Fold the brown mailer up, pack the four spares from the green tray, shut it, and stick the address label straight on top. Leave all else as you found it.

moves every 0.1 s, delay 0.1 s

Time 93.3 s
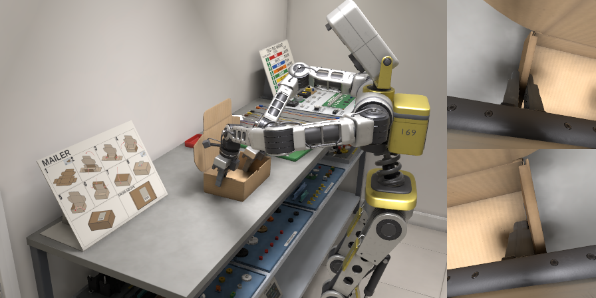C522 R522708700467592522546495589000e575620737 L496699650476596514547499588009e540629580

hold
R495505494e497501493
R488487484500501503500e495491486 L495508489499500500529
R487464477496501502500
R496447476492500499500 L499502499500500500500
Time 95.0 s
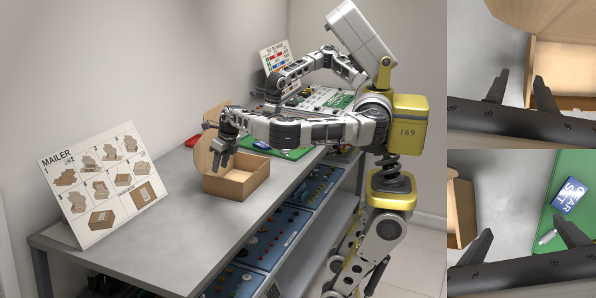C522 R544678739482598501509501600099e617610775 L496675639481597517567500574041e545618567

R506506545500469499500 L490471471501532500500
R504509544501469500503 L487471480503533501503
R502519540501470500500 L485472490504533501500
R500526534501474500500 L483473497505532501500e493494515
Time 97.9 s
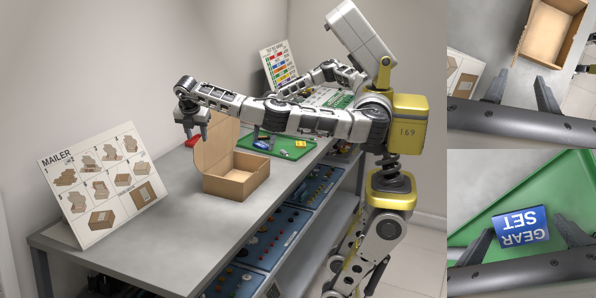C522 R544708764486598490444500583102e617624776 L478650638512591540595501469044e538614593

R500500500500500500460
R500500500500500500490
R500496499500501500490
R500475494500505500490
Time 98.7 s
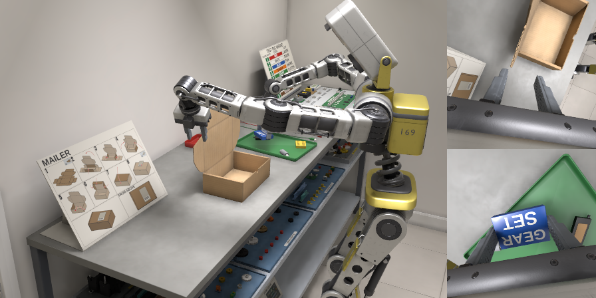C522 R544689754483598495469500595079e619616777 L478650638512591540595501469044e538614593

R499480459500531500500e485481491
R498485456500531500500
R495487452500531500500
R490489447500528500500
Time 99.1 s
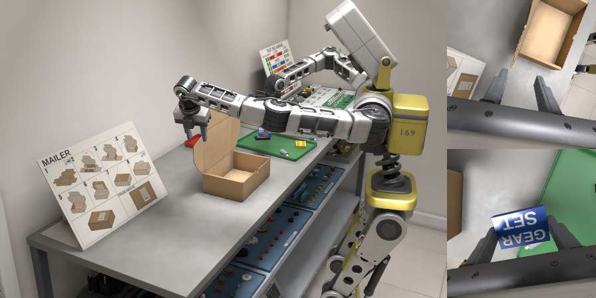C522 R542681734483598503515499599079e610608771 L478650638512591540595501469044e538614593

R486491444499523500500 L500500500
R482494444499518500500e458489464
R479496445499513500500e459491459
R476497445499509501500e462496457
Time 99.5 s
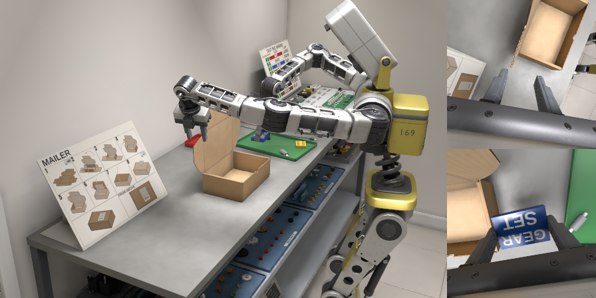C522 R535678709485599508543499590079e591604755 L478650638512591540595501469044e538614593

R474498445500505501500e465502455
R473501447e468506452
R472503447e472509450
R471506448e476514449
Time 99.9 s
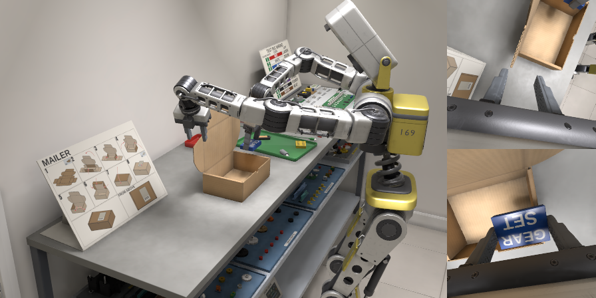C522 R525678688485598509547499588079e580605739 L478650638512591540595501469044e538614593

R471510449e480518446
R473520453e484523445
R476527460
R486519478
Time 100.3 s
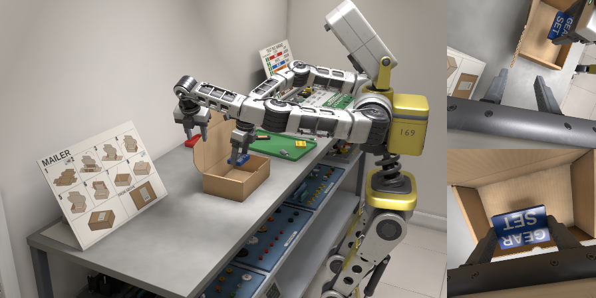C522 R513685666486599509547499588079e570613715 L478650638512591540595501469044e538614593

R495507494
hold
R500500501499500500500
hold
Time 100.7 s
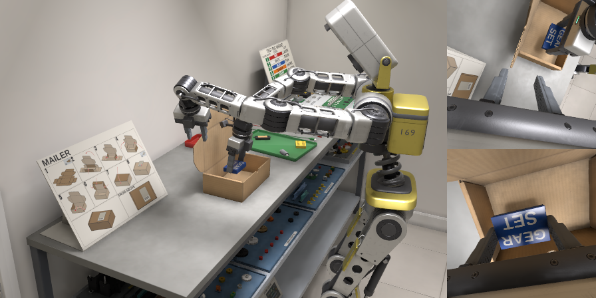C522 R510688663484598508547500588079e569618707 L478650638512591540595501469044e538614593

R499503501
R496518503
R493533504
R492539504
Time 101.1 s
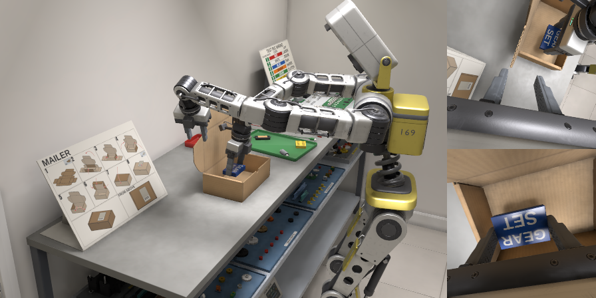C522 R509695664485599508547500588079e569623706 L478650638512591540595501469044e538614593

R494538503
R496528502
R497516502
R498507501
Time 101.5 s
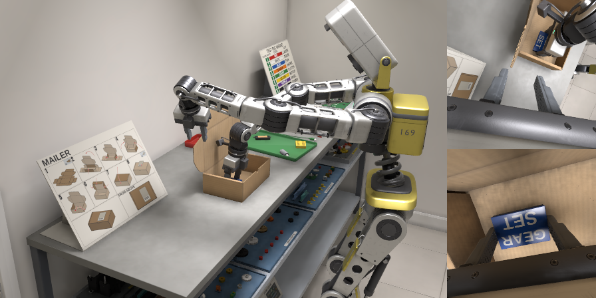C522 R507707665485599508547500588079e569631703 L478650638512591540595501469044e538614593

R500503500500501500512
hold
hold
hold
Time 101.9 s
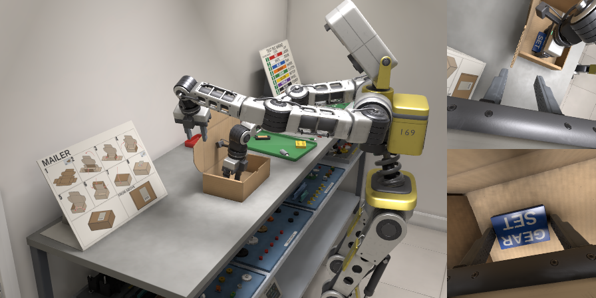C522 R507709665485599508547500588091e569633702 L478650638512591540595501469044e538614593

R500495499e499493498
R503473498
R507450497
R509439498
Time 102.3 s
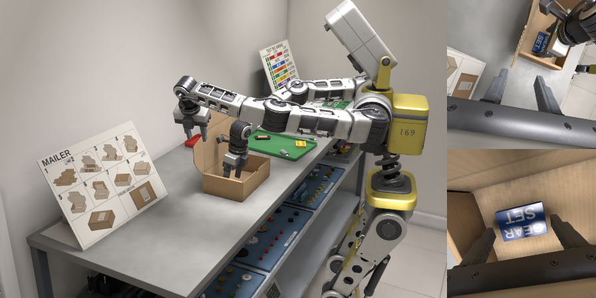C522 R508697664485598508547500588091e569624706 L478650638512591540595501469044e538614593

R511441502500500500496e503461516
R518456521e507463533
R526474541500500499494e512471552
R530487553e517479559
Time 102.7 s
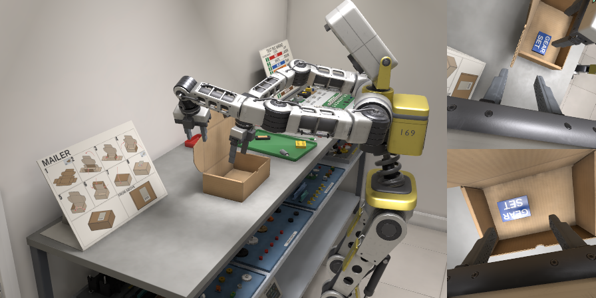C522 R516678672484598508547500588081e572609720 L478650638512591540595501469044e538614593

R530494555500500499495e522485558
R530499555e526490555
R530501556500498499496e530494553
R531502556500495499500e535497551
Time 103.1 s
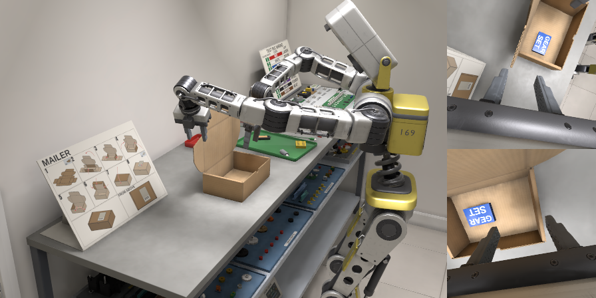C522 R529676697484598508546501589072e583603745 L478650638512591540595501469044e538614593

R532502556500491499497e540500549
R533502554501486499500e545503547
R534503553501481500500e551506544
R534503551500476500500
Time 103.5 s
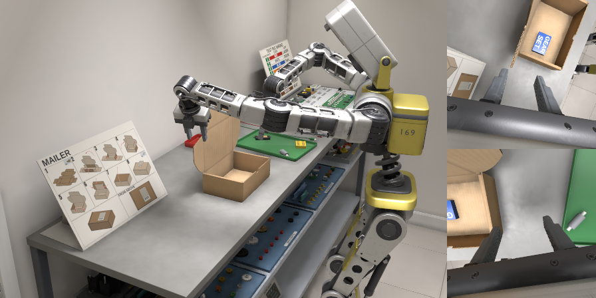C522 R543677720483598504526500596069e603604766 L478650638512591540595501469044e538614593

R535503548500471499497
R534503544501469499500
R532503539501468499500
R529502535500468499500
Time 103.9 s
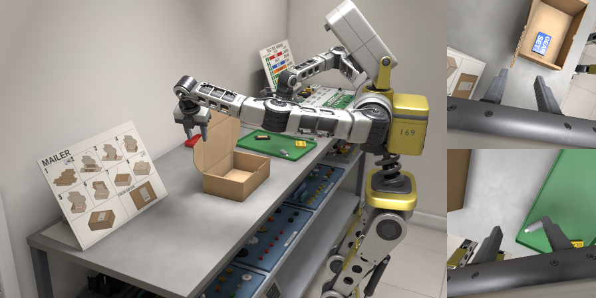C522 R558678740483598496480500598066e628612779 L478650638512591540595501469044e538614593

R527502532500468500500
R526502529500467500500
R526503528501467499500
R526504528501468500500
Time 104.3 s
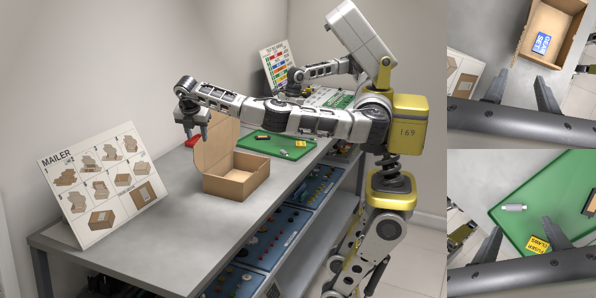C522 R570679753487598489436500577066e646619781 L478650638512591540595501469044e538614593

R526505527500467500500
R526506527500467499500
R526508527500468500500
R525515525500468500500
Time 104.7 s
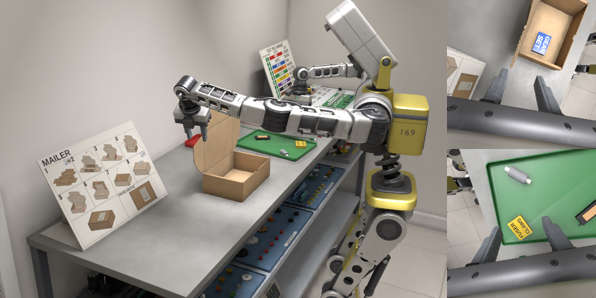C522 R582682765493598483407500537066e657624780 L478650638512591540595501469044e538614593

R523521521501471500500
R514515513501483500500
R504505504500494500500
R500500500
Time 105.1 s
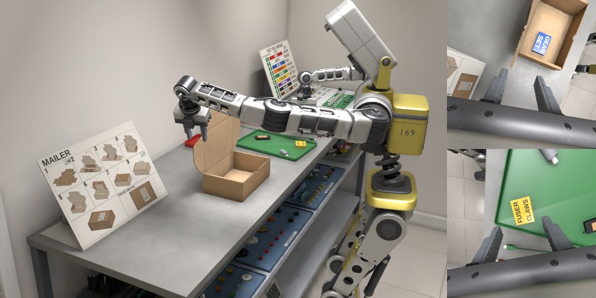C522 R588688771498598482401500510066e661626779 L478650638512591540595501469044e538614593

hold
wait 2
R499517498
R498534497
R498540496
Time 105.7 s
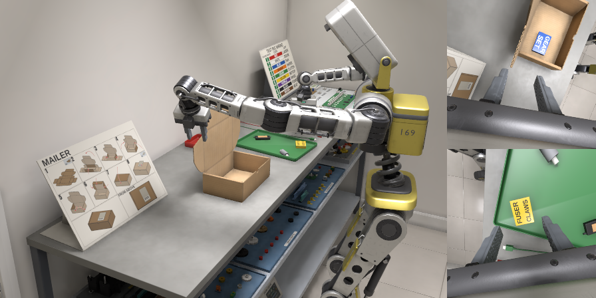C522 R588693771498598482401500510066e659626780 L478650638512591540595501469044e538614593

R499537495501500500500
R500528495
R500518497
R499508499
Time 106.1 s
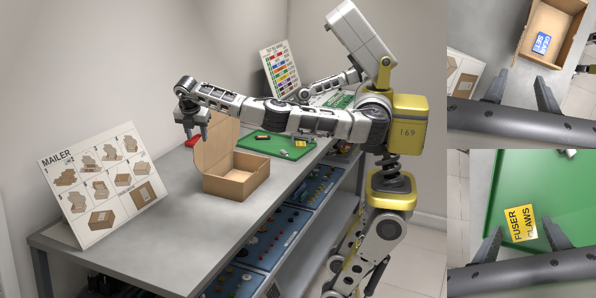C522 R587706769499599483401501510066e655626780 L478650638512591540595501469044e538614593

R500503499500500500460
R500500500500500500460
R500500500500500500460
hold
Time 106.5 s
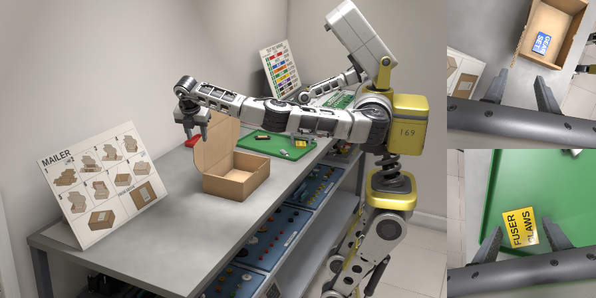C522 R587708768499599483401500510066e654627781 L478650638512591540595501469044e538614593

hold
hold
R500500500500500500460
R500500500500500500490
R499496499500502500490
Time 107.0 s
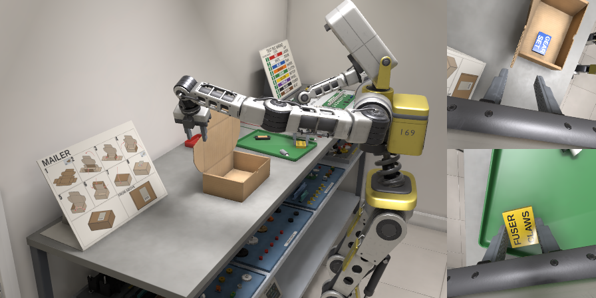C522 R587709768499599483401500510043e654627781 L478650638512591540595501469044e538614593

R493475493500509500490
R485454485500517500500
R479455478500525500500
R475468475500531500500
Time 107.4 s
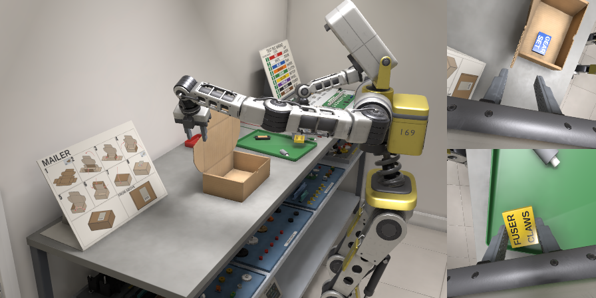C522 R584698765496599484403500524044e656626780 L478650638512591540595501469044e538614593

R473478474500534500500
R473483473499534500500
R473486473499534501500e471488500
R473489473500534501500
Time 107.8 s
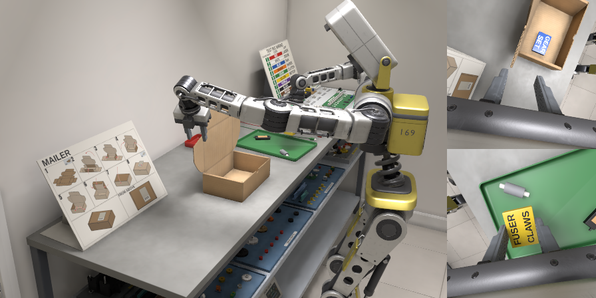C522 R571686752488599488430500572043e644621781 L478650638512591540595501469044e538614593

R473491473500534500500
R473492471500534500500
R471492469500534500500
R469493466499534500500e450486485
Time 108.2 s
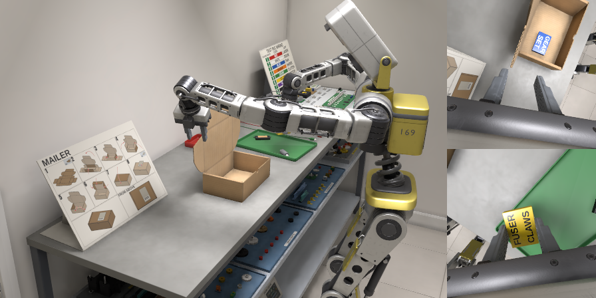C522 R559682740484599496475499597043e626616779 L478650638512591540595501469044e538614593

R466493461499534501500e446482478
R465493455500533501500
R464494450500528500500
R465495448500523500500
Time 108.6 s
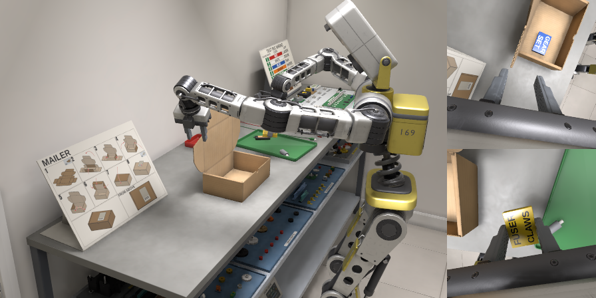C522 R544679721484599505525499597043e600610766 L478650638512591540595501469044e538614593

R466497446500517501500
R467498445500511501500e457499451
R467500444499506501500e463501449
R468502443e468504446
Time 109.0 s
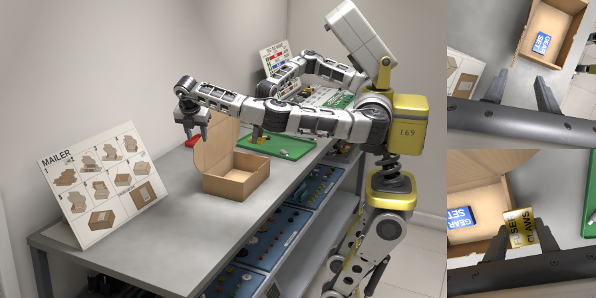C522 R529677697485599509546499589043e580609744 L478650638512591540595501469044e538614593

R469505443e472508442
R469510445
R470521449
R474528456
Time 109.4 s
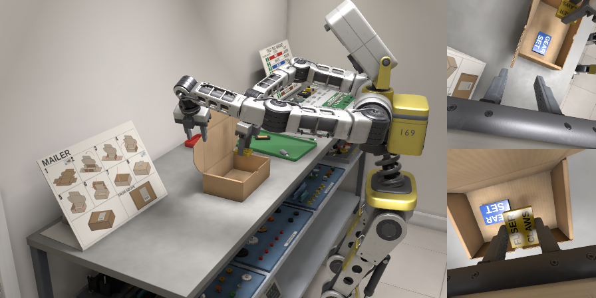C522 R515681672485599508547500588043e570616717 L478650638512591540595501469044e538614593

R485520475
R494507493
R498500502
R500500502500500500500
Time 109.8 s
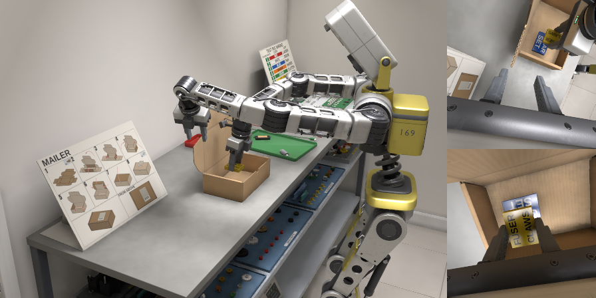C522 R510688663485598508547500588043e569621708 L478650638512591540595501469044e538614593

R499504501
R494527504
R490548506e500527488
R492541504e501523489
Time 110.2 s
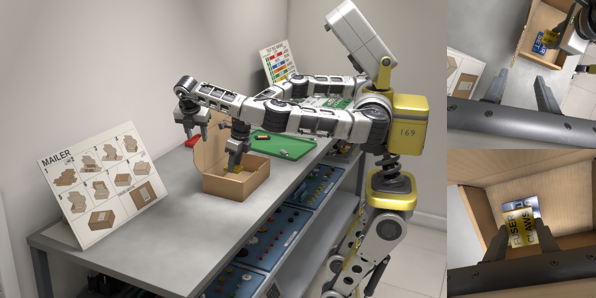C522 R508696664485599508547500588043e569628705 L478650638512591540595501469044e538614593

R496520502
R499508501
R500503501500500500512
R500501500
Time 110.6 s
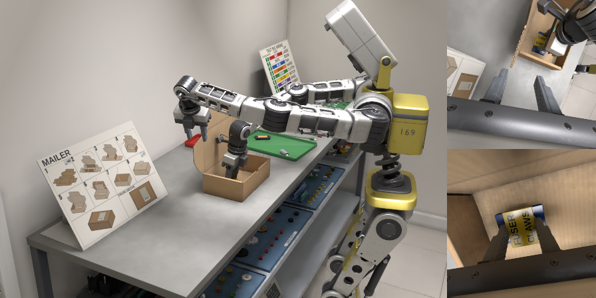C522 R506705665485598508547500588043e569632704 L478650638512591540595501469044e538614593

hold
hold
R501496500
R504474498
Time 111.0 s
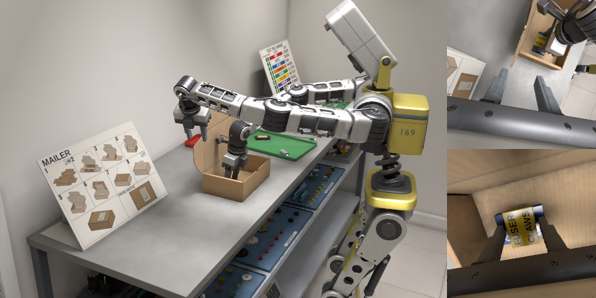C522 R507704665485599508547500588055e569631704 L478650638512591540595501469044e538614593

R508451497
R512442501e501463519
R516447510e503463524
R521464528e508471541
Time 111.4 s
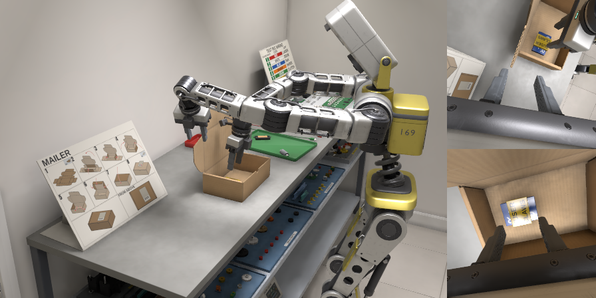C522 R512682666484598508547500588055e570616713 L478650638512591540595501469044e538614593

R527482545e513479555
R530493554e519486560
R530498555e524490557
R529501555e527493552
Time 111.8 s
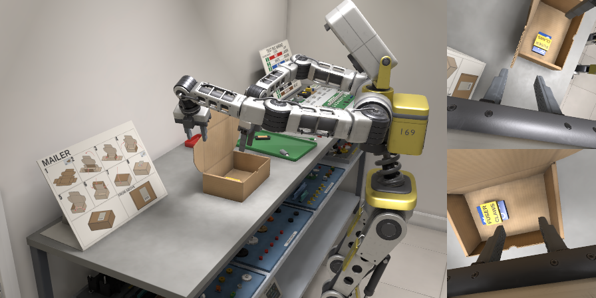C522 R524676687484598508547501588055e578609738 L478650638512591540595501469044e538614593

R528501556
R527502557500498499500
R525503557501496499497
R522503558501495499500
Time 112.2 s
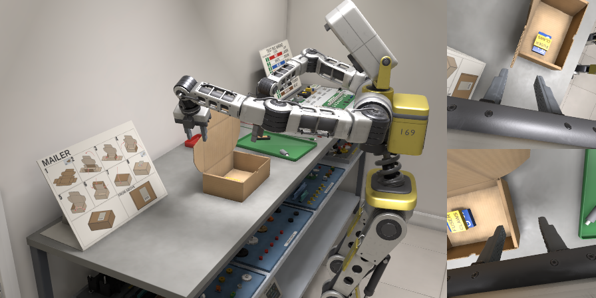C522 R536677712484598508544500590052e593609759 L478650638512591540595501469044e538614593

R520502558500494499500e543504535
R519503559500493499500e544504530
R516503559500492500500e543508525
R513503559500490500500e540510520
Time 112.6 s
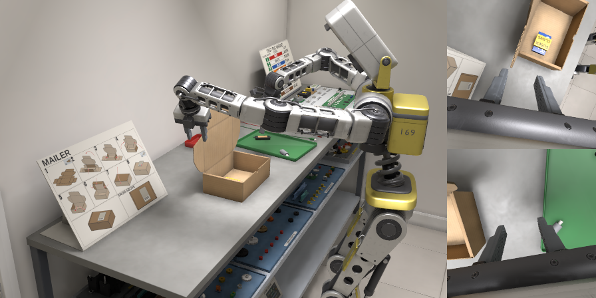C522 R544678738483598506534500594052e613612773 L478650638512591540595501469044e538614593

R511502560501488500500e535510515
R509503560501487499500e530509511
R508505560500486499500e525509508
R507506560500485500500e521509506
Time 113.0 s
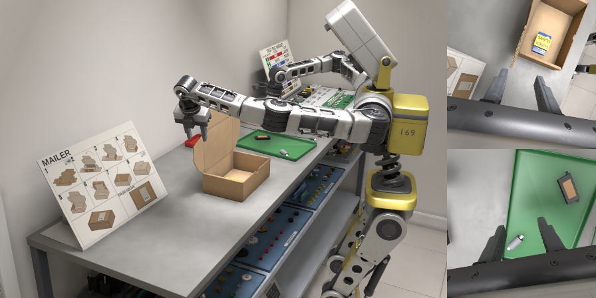C522 R547679762483599503518500598052e624615778 L478650638512591540595501469044e538614593

R506509559501485500500e512507503
R504517555501487500500
R501522547500489500500
R500516528500493500500
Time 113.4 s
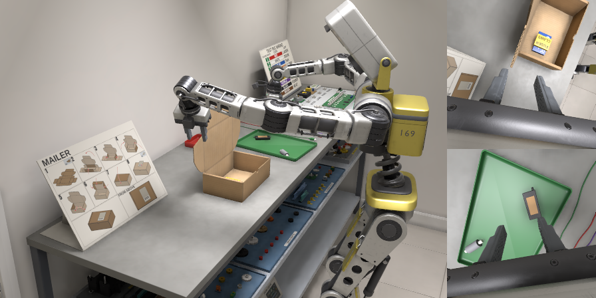C522 R550686789483599498495501600052e629620780 L478650638512591540595501469044e538614593

R500506509
hold
R500500499501500500500
R499503499
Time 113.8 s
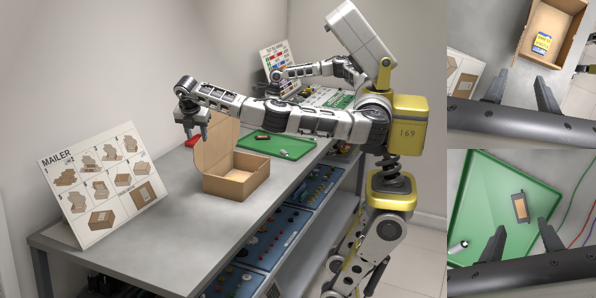C522 R550688791483599499493500600052e629621780 L478650638512591540595501469044e538614593

R496517499500501500500
R493532499500503500500
R492539499
R493537499
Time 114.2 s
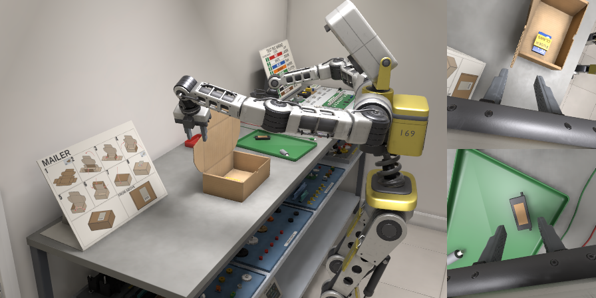C522 R547699791483599499496500600052e624625779 L478650638512591540595501469044e538614593

R495528500e487506497
R496517500e491504497
R498508500
R500504500500501500460
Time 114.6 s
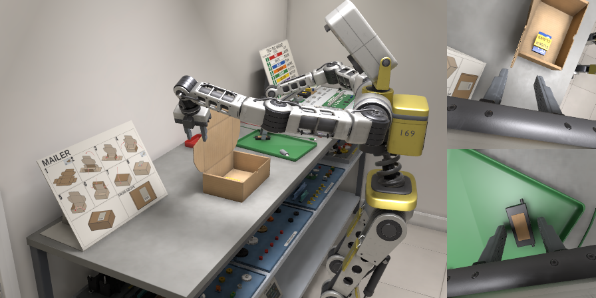C522 R545708791483599499496500600052e620628778 L478650638512591540595501469044e538614593

R500500500500501501460
R500500500500500500468
hold
R499496498500500500500
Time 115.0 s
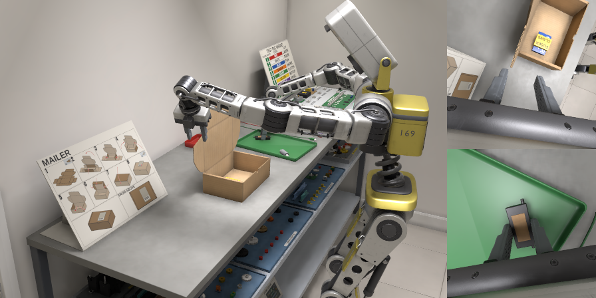C522 R545709791483599499496500600031e620628778 L478650638512591540595501469044e538614593

R500476491500502500500
R499456481500504500500
R499454467500507500500
R499463455500510500500e503481500
